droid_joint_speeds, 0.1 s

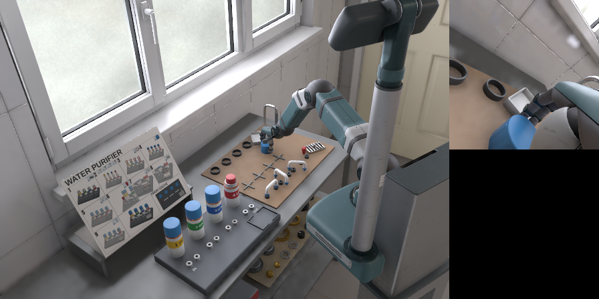R joints 10 69 75 -13 0, 773 -114 42, 20 -4 -98, 96 -17 20, 53, tips 15 12 124, 21 80 126, 4 80 125. Torso joints 695. Base. Camera -571 822 1166, 72 -39 -57, -51 -86 -6

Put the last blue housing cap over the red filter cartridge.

[0.00, 0.00, 0.00, 0.00, 0.00, 0.63, 0.010, 0.076, -0.015, -0.005, -0.044, -0.010, 0.000, -0.024, -0.007, 0.000, 0.000, 0.000, 0.00]
